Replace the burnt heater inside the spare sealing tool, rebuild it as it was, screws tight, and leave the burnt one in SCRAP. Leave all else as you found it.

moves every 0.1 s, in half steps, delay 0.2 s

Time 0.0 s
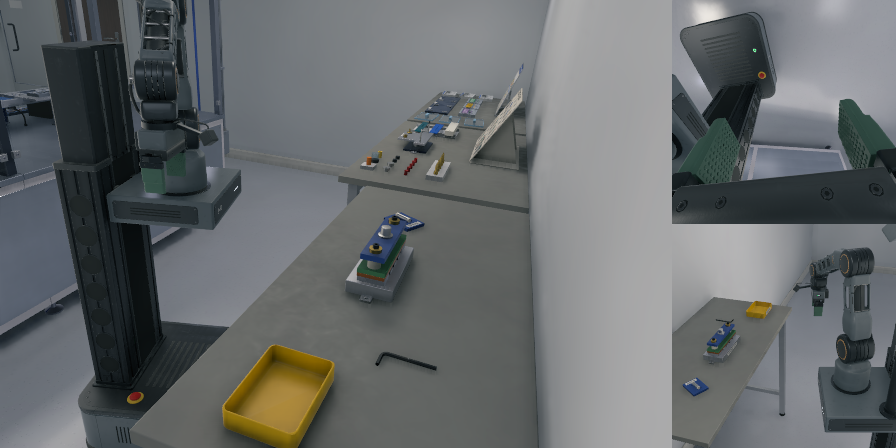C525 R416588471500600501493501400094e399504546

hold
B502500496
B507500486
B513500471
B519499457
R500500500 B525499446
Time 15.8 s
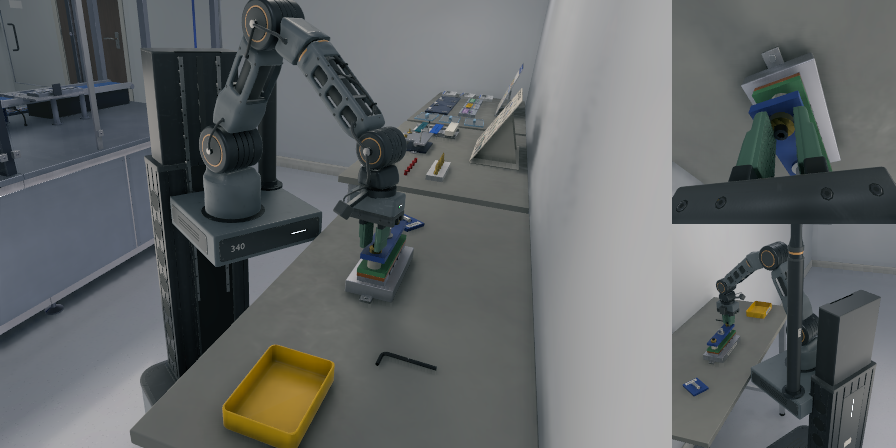C525 R522609456501600499414501551021e467511501

R522502495
R512500479
R496500471
R490500464
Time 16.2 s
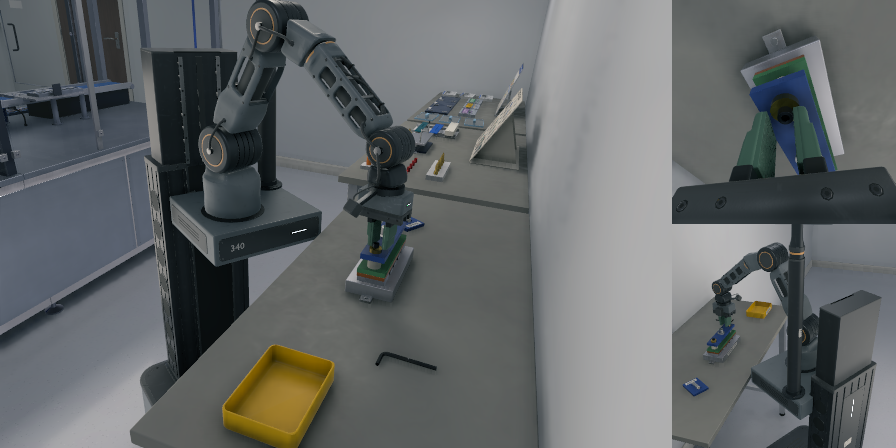C525 R525609457499600501414499551021e470513500

R487500465
R481500484
R476500504
R488500521
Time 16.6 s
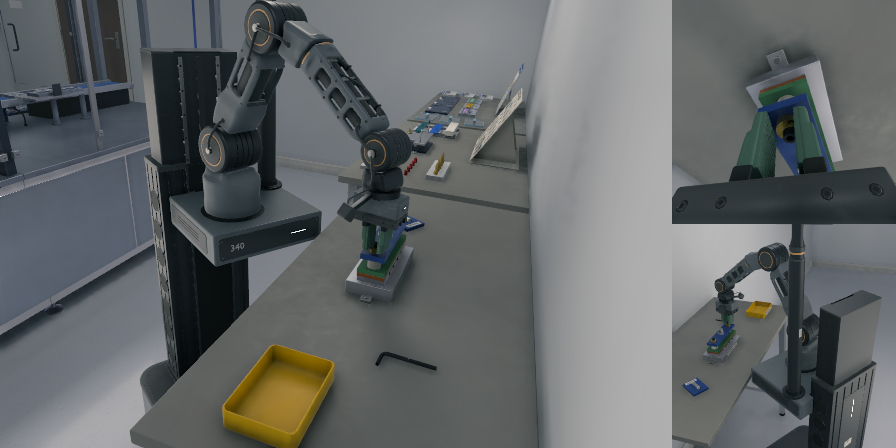C525 R521609452500600501414500551019e468513498

R504500529
R510500536
R511500534
R510500520
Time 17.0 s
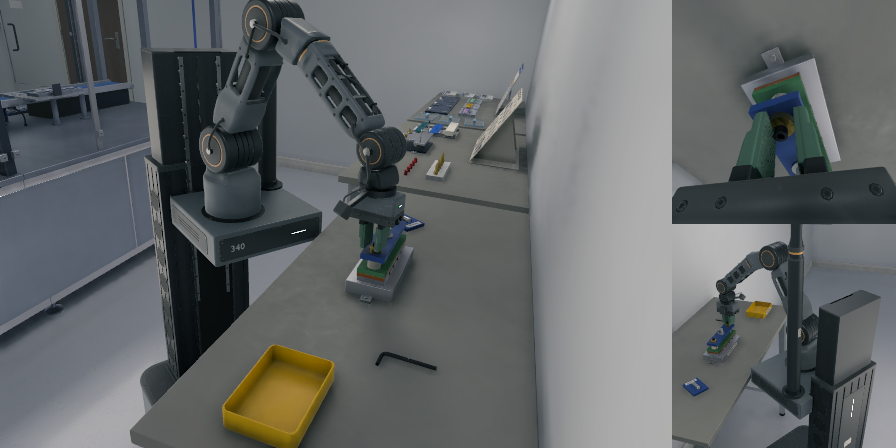C525 R522609456501600499414501551021e467511501

R507502503
R500502487
R491500476
R490498484
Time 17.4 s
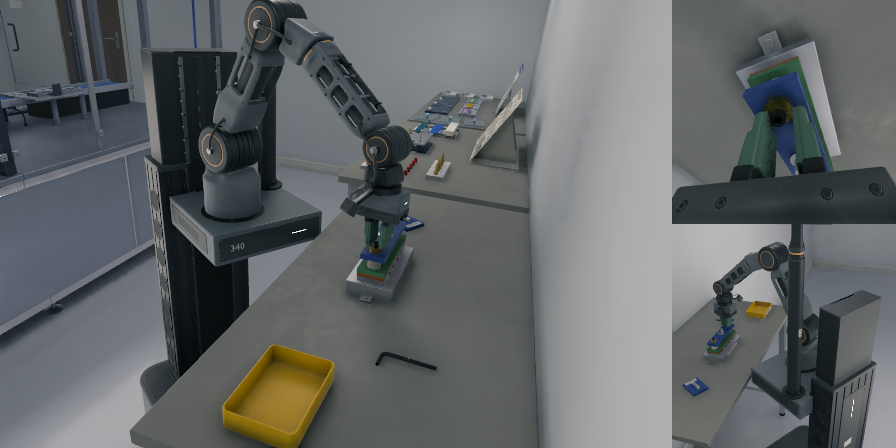C525 R524609457500600500414500551019e468512501

hold
R500500500
hold
R502500501
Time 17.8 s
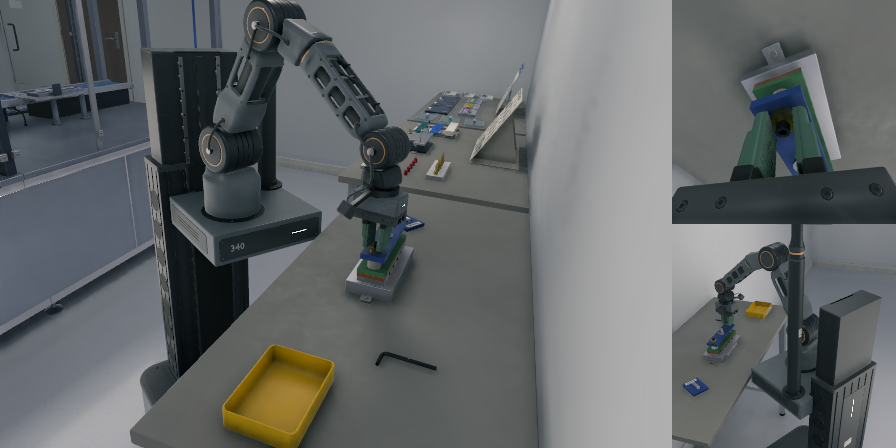C525 R522609455500600500414500551019e468512500

R508500512
R513500519
R515500509
R516500494
R503500484
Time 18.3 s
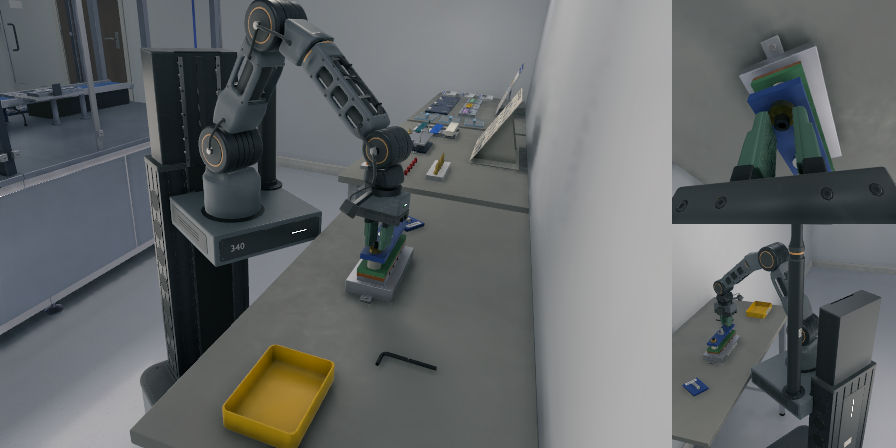C525 R524609457500600500414500551019e469512500

R495500473
R492500465
R491500467
R491502482
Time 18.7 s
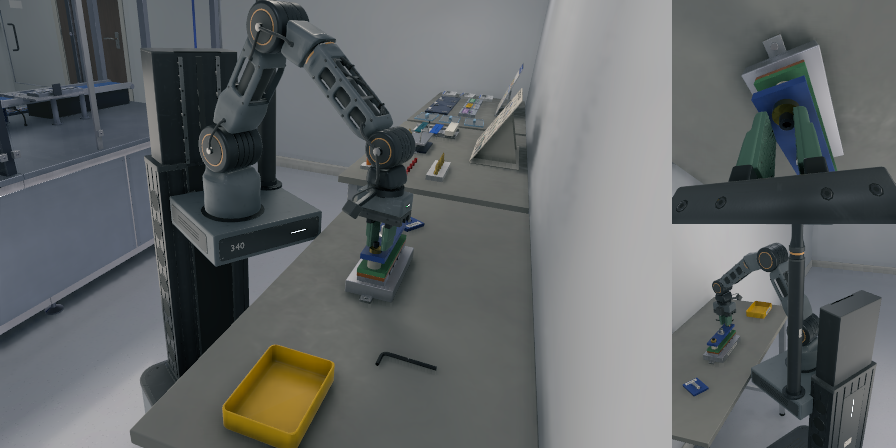C525 R523609454499600501414499551021e469513499

R491502496
R499500511
R508498521
R508500515
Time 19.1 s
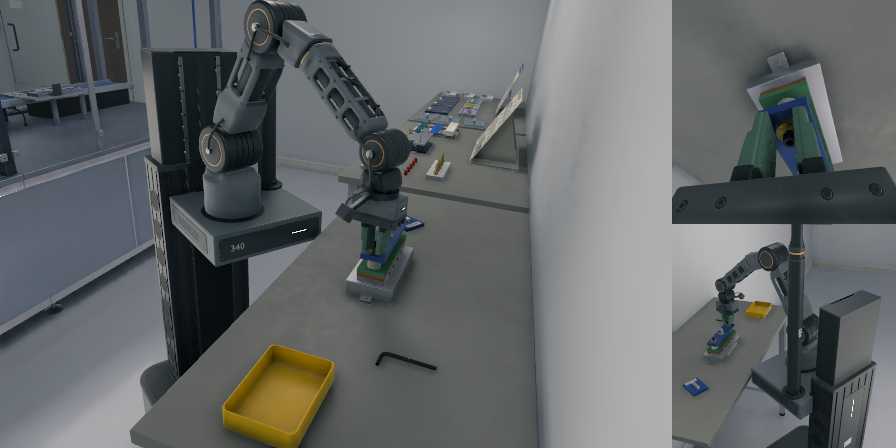C525 R521609452500600500414500551019e468512499

hold
hold
hold
R499500502500500500481
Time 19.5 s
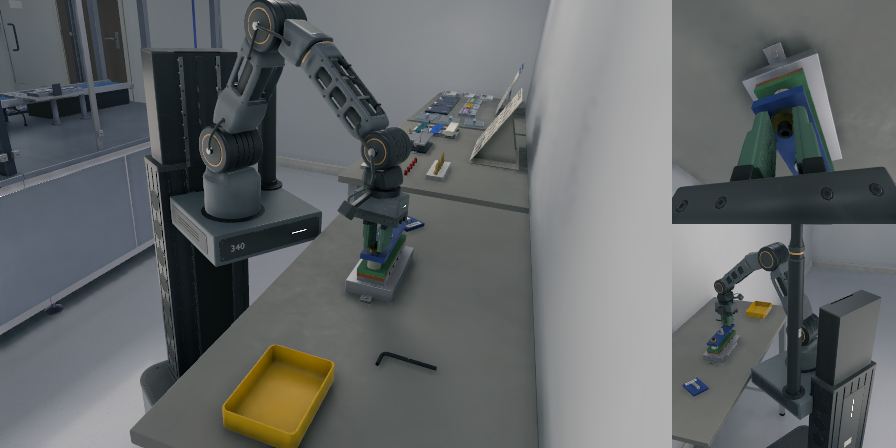C525 R523609455500600500414500551019e468512500

hold
hold
hold
hold
hold
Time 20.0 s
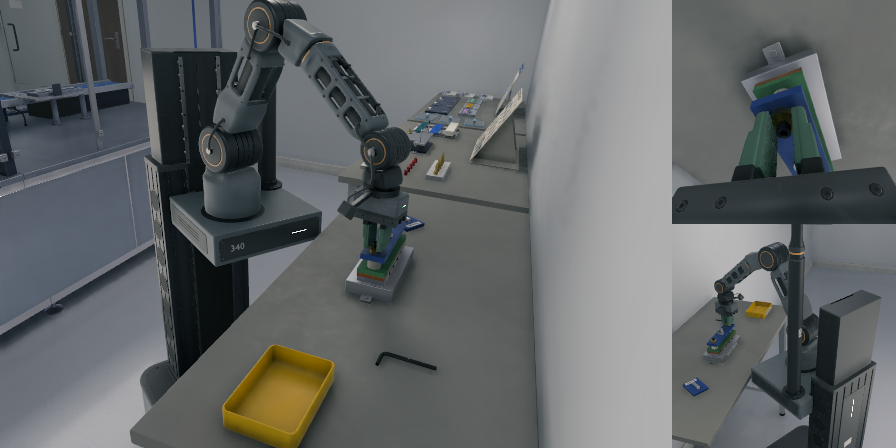C525 R523609455500600500414500551013e468512500

R498500499500492500500
R498500499500456500500
R498500499499418502500
R500500500499402502500
